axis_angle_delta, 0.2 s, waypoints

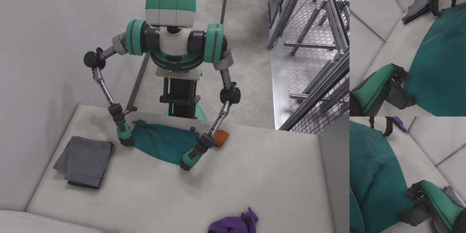R 458 -223 857, 0 1 -100, 87 49 1, 49, tips 15 15 124, 21 78 125, 4 79 125, -13 79 122, -28 81 109. L 536 150 857, -1 1 -100, -69 73 2, 48, tips 15 -15 125, 21 -78 125, 4 -79 125, -13 -79 122, -27 -80 109. Base. Camera 855 219 1950, -47 -16 -87, -20 98 -8

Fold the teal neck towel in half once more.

right position: 0.0 0.1 -0.4; thumb: 0.0 0.0 0.0; index: 0.0 0.0 0.0; middle: -0.1 0.0 0.0; little: 0.0 0.0 0.0
left position: 0.0 0.0 -0.4; gripper: 4.8; thumb: 0.0 0.0 -0.1; index: 0.0 0.0 -0.1; middle: 0.0 0.0 0.0; ring: 0.0 0.0 0.0; little: 0.0 0.0 0.0
base: 0.0 0.0 0.0
